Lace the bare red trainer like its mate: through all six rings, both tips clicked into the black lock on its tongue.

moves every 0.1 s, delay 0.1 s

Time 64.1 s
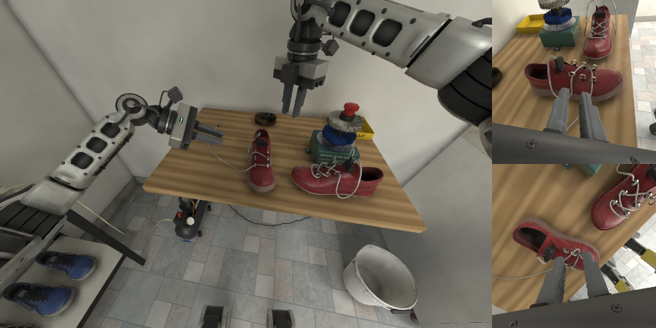C545 R530554355500600500565500424024e576515301 L483570349587547514496535407015e403570282

hold
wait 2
R500501500
hold
R500501500
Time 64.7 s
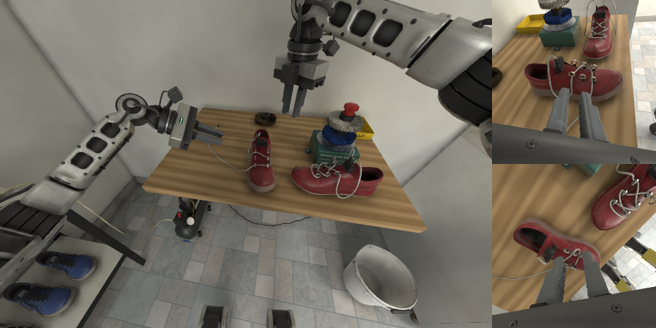C545 R530554355500600500565500424024e576516302 L483570349587547514496535407015e403570282

hold
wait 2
B502500503
B508500513
B515500528
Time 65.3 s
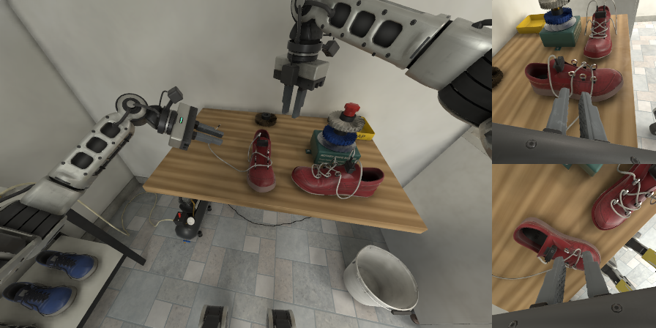C545 R530554355500600500565500424024e576516301 L483570349587547514496535407015e403570282

R498501502 L499501501 B522501543
L498501501 B529502555
B534502564
B537502570
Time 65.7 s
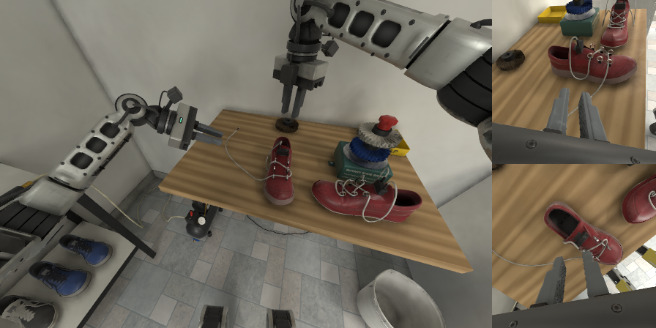C545 R530554355500600500565500424024e578516298 L482570349587547514496536407015e404570282

R499500500 L500500500 B538502573
B538503573
B536503569
B532502562
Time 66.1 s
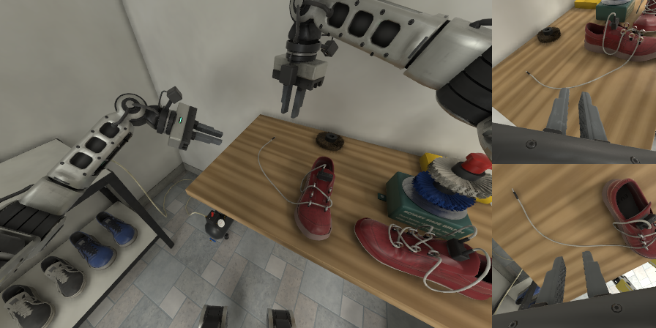C545 R530554355500600500565500424024e577516298 L482570349587547514496535407015e404570282

B527501553
R501499499 B521501541
B514501528
R502500499 B507500513
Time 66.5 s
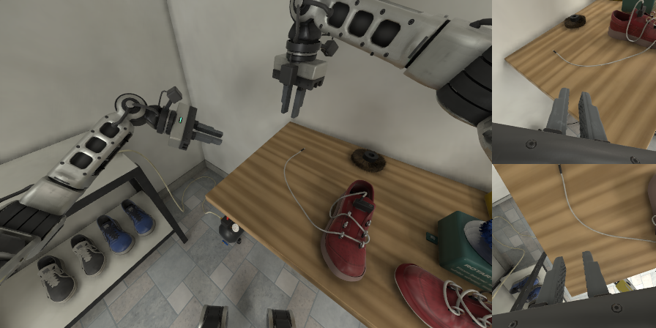C545 R530554355500600500565500424024e576516300 L482570349587547514496535407015e403570282

L502499499
hold
L501500500
hold
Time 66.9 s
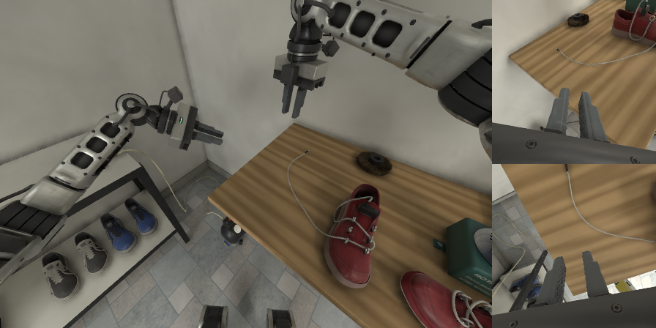C545 R530554355500600500565500424024e576516302 L483570349587547514496535407015e402570282

hold
hold
R505504503
R511510507
R520519514
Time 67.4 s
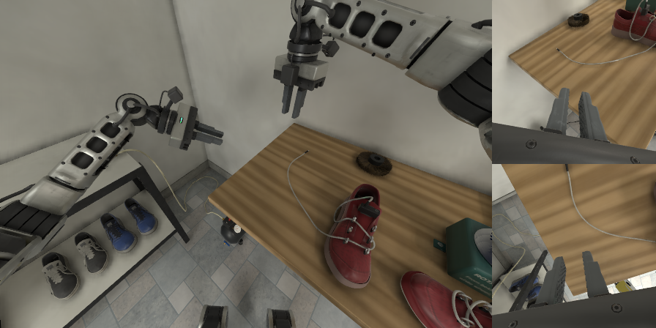C545 R531555355500600500566500424024e576516302 L483570349587547514496535407015e403570282

R528527519
R532532522
R535533523
R535533524
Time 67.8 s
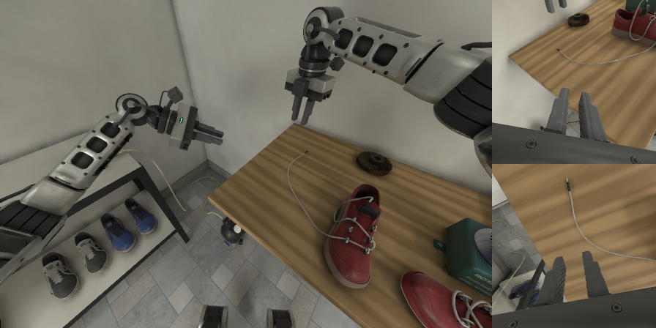C545 R542565363500600500565500424024e578521302 L483570349587547514496535407015e403570282

R534534523
R528537519
R521540515
R511543508
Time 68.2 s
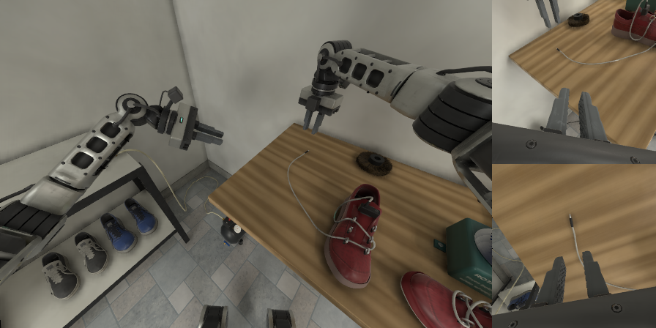C545 R556580372500600499565500424024e576528303 L483570349587547514496535407015e403570282

R502543501
R498533498
R498521499
R499510500
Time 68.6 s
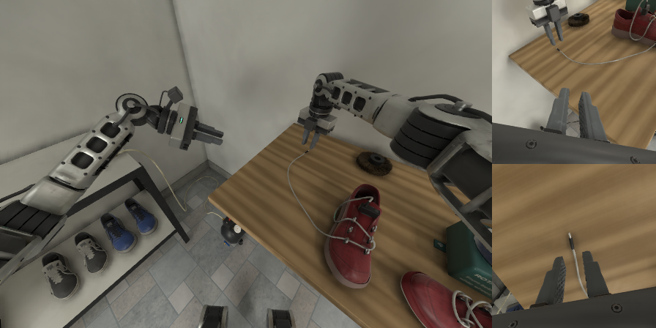C545 R559598373500600500566500424024e573536303 L483570349587547514496535407015e402570282

R499503500
hold
hold
hold
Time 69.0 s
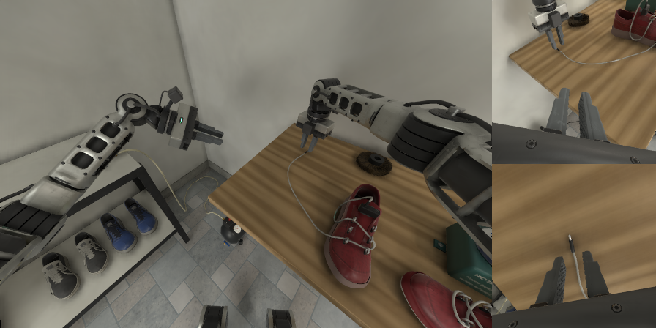C545 R558600373500600500565500424024e572538303 L483570349587547514496535407015e403570282

hold
hold
R500499499
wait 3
R499504500500501500500
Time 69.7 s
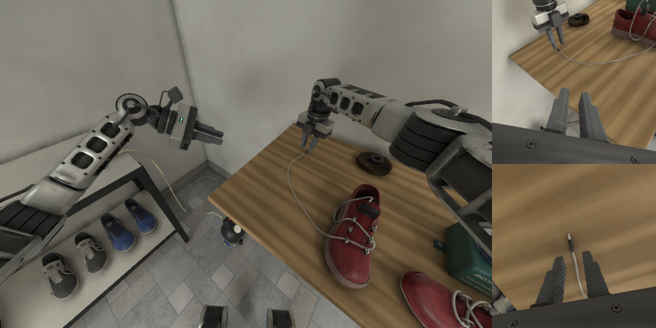C545 R558600373500600500565500424024e573538303 L483570349587547514496535407015e403570282

R499509501500502500500
R499513501500502500500
R499514501500502500500
R500512500
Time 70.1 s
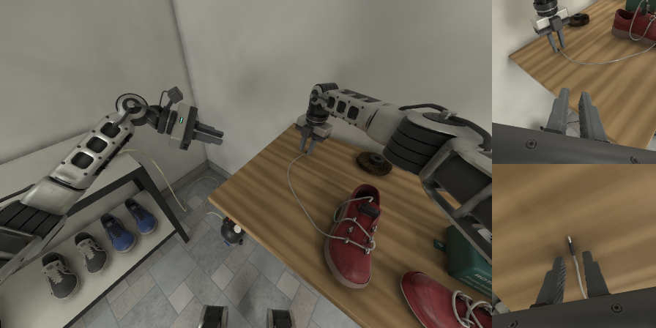C545 R558604373500600500564500423024e571539303 L483570349587547514496535407015e403570282

R500508500
hold
hold
R500502500500500500477
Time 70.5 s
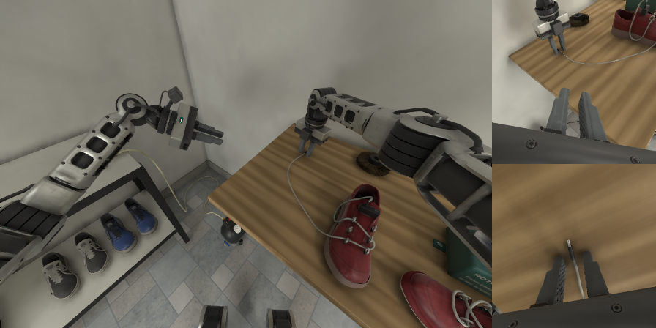C545 R558606374500600500563500422023e570541304 L483570349587547514496535407015e403570282

hold
hold
hold
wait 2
R499494498501496501500
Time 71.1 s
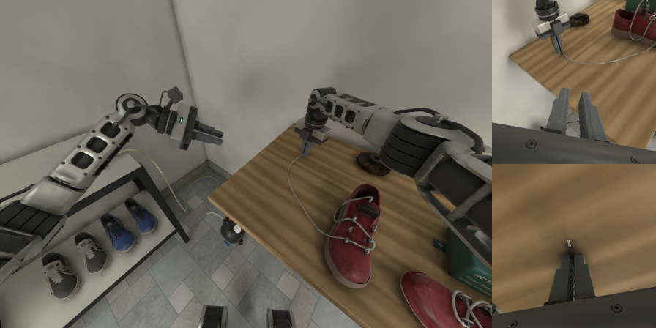C545 R558606374500600500563500422004e570541303 L483570349587547514496535407015e403570282

R498485496502490502500
R497469494504481504500
R494457490506474506500
R490452484507470506500
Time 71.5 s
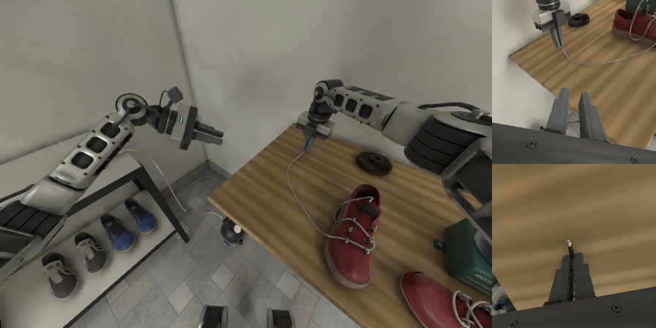C545 R557597372496600504577506437004e579538301 L483570349587547514496535407015e403570282

R486453479508468505500
R482456475509467505500
R479458471510467504500
R477459469511468503500
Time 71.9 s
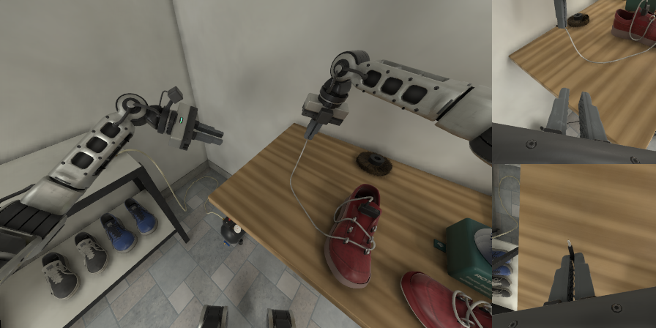C545 R550577362484598513596518481004e595531295 L483570349587547514496535407015e403570282

R477460468512469502500
R477460468514469501500
R477460468514469501500
R477460469514469501500
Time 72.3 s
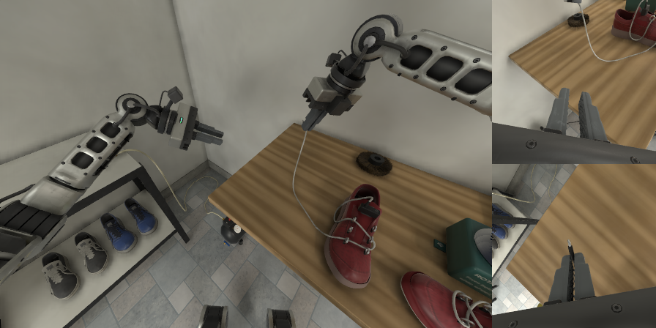C545 R541560348474594523594518530004e604526288 L483570349587547514496535407015e403570282

R477460469515469500500
R477460469516470500500
R477460469516470499500
R478460469518471498500
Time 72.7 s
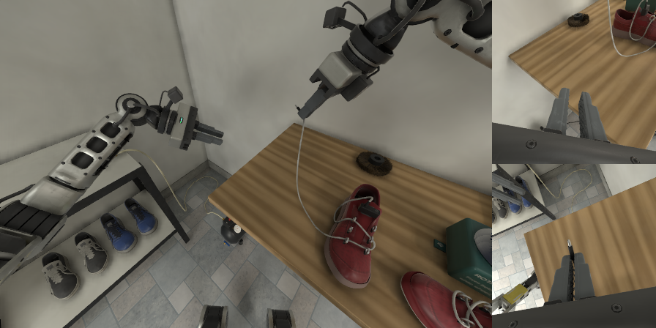C545 R531542335462588529570506571004e608522284 L483570349587547514496535407015e403570282

R478460469519473497500e501484496
R478460469520474496500
R478460469521474496500
R478462470520474496500
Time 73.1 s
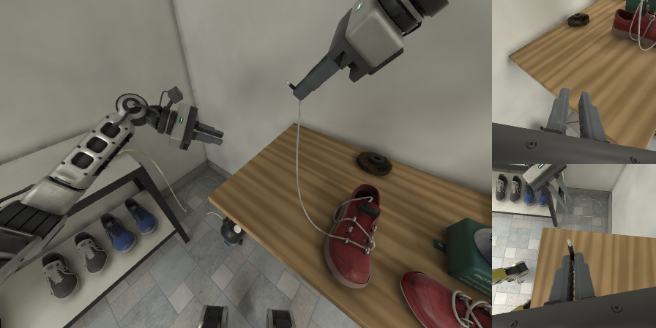C545 R522525321454580537535478591004e608516282 L483570349587547514496535407015e403570282

R480465473518476497500
R485474479513482498500
R491483487509489499500
R496492494504495499500
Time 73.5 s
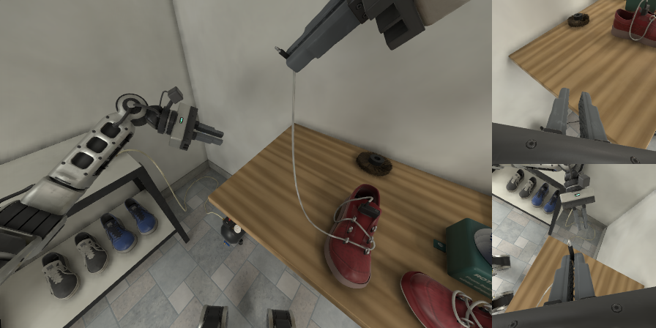C545 R514512311445573540506455589004e606510283 L483570349587547514496535407015e403570282

hold
R500500501500500500500
hold
hold
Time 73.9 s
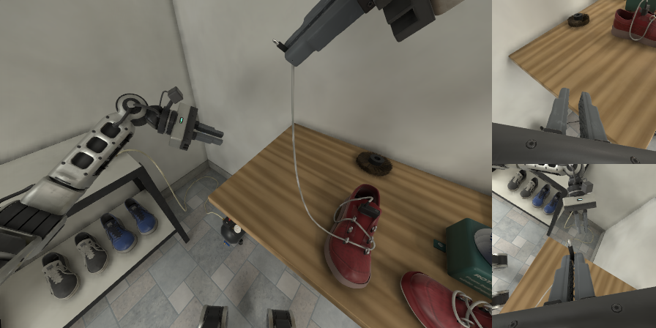C545 R514511310444572540503453588004e605509283 L483570349587547514496535407015e403570282

hold
hold
hold
hold
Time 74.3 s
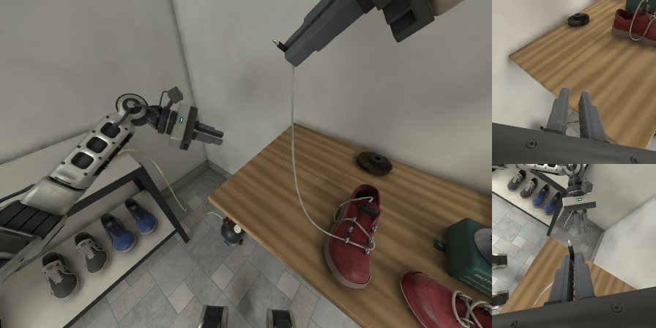C545 R514511310444572540503453588004e605509283 L483570349587547514496535407015e403570282

hold
B498500496
B492500485
R500500499 B484500470
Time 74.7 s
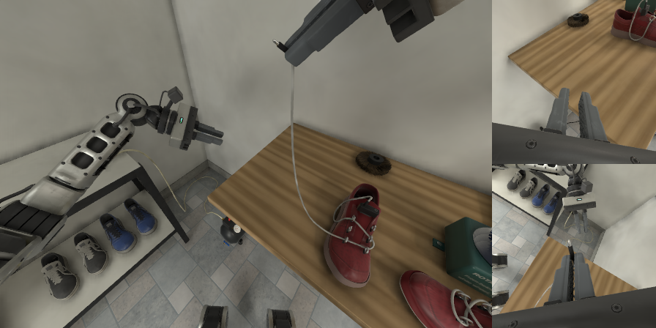C545 R514511310444573540503453588004e605509284 L483570349587547514496535407015e402570281

L501499499 B477501456
R501499498 L502499499 B471502445
R501500499 B466502436
B463502430
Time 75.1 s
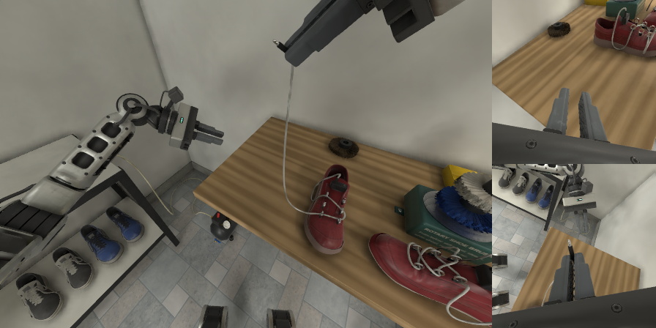C545 R514511310444573540503453588004e604509287 L483570349587547513495535406015e401570281

B462502427
B462503427
L500500500 B464503431
B468502438
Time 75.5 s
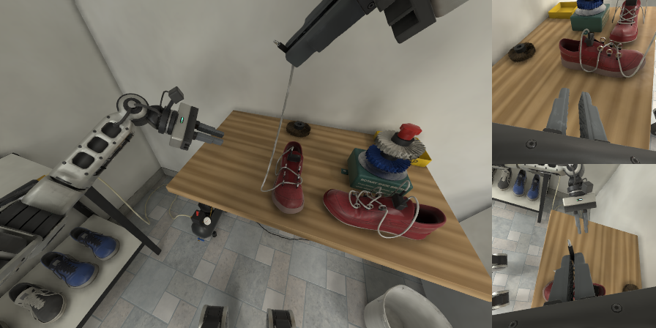C545 R514511310444572540503453588004e604509288 L483570349587547514495535407015e401570281

B473501448
L499501501 B479501460
R499500501 B487501474
L498501501 B494500489
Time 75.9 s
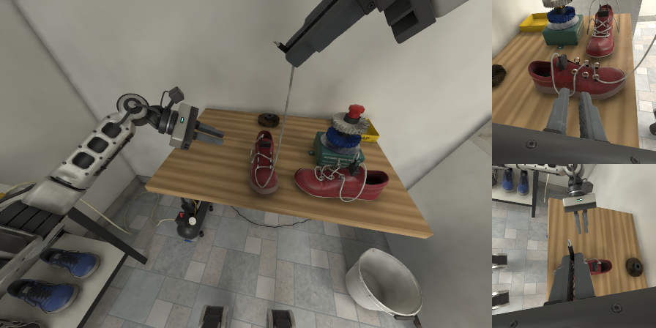C545 R514511310444572540503453588004e605509285 L483570349587547514495535407015e402570282

R498501502 L498501501
hold
hold
hold
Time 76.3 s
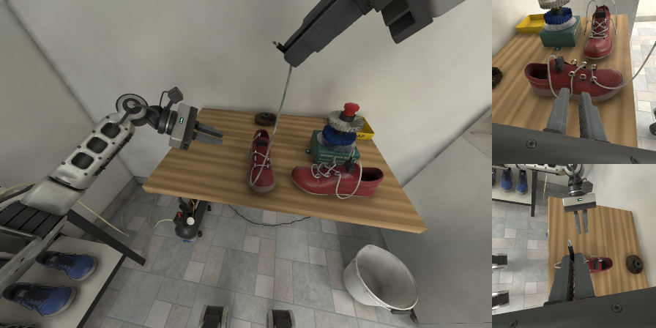C545 R513511310444572540503453588004e605509283 L483570349587547514496535407015e403570282

hold
hold
hold
hold
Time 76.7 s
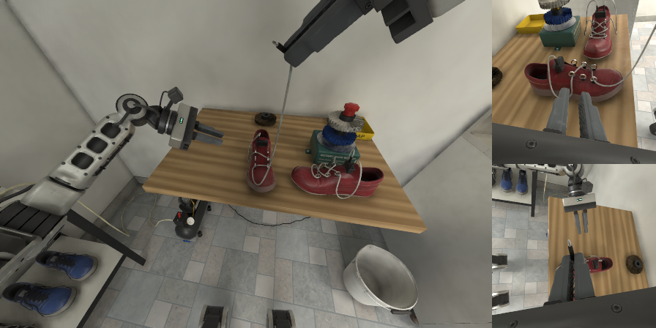C545 R513511310444572540503453588004e605509283 L483570349587547514496535407015e403570282

hold
hold
hold
hold
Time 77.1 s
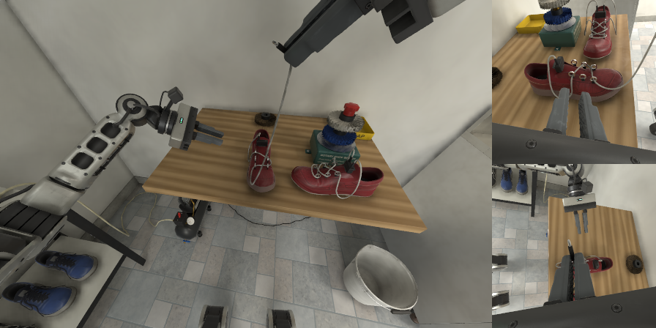C545 R513511310444572540503453588004e605509283 L483570349587547514496535407015e403570282

hold
hold
hold
hold
